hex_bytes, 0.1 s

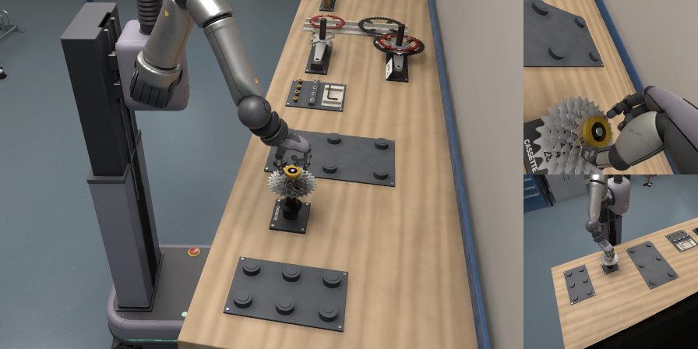R 78 766 999, 0 100 -1, 96 0 27, 30, tips 13 10 104, 12 68 106, 5 37 62, -8 34 55. Base. Camera 916, 0 62 79, 100 0 0

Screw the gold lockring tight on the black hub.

7FC7FC8058147FD567A27800800800800800800800800800800800800800800800
